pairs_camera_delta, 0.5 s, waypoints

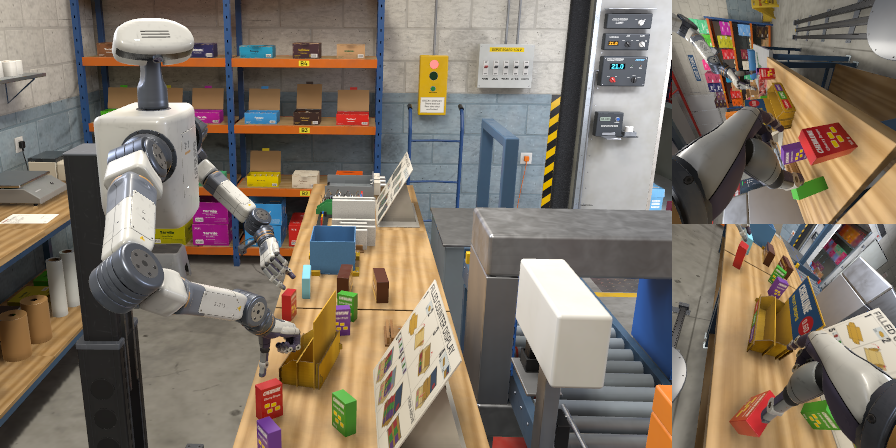R -135 320 1578, 5 93 37, 56 -34 76, 72, tips 15 -12 123, 15 106 123, 6 44 74, -10 40 66, -21 39 60. L -151 173 2055, 70 72 3, 26 -28 92, 51, tips 15 -2 125, 15 -92 126, 6 -44 74, -10 -40 66, -21 -39 60. Base. Camera 890, 1 -96 -29

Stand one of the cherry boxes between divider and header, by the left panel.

R: position x=-1 y=+0 z=-1 rotation rx=-0.1 ry=+0.0 rz=+0.3 grip=-1 thumb thumb_x=+0 thumb_y=+0 thumb_z=+1 index index_x=+0 index_y=+0 index_z=+1 middle middle_x=+0 middle_y=+0 middle_z=+0 ring ring_x=+0 ring_y=+0 ring_z=+0 little little_x=+0 little_y=+0 little_z=+0 | L: position x=+0 y=+11 z=+5 rotation rx=+0.1 ry=-0.2 rz=+0.1 grip=-1 thumb thumb_x=+0 thumb_y=+1 thumb_z=+0 index index_x=+0 index_y=+0 index_z=+0 middle middle_x=+1 middle_y=+0 middle_z=+0 ring ring_x=+0 ring_y=+0 ring_z=+0 little little_x=+0 little_y=+0 little_z=+1 | base forward=+0 left=+0 turn_left=+0.0
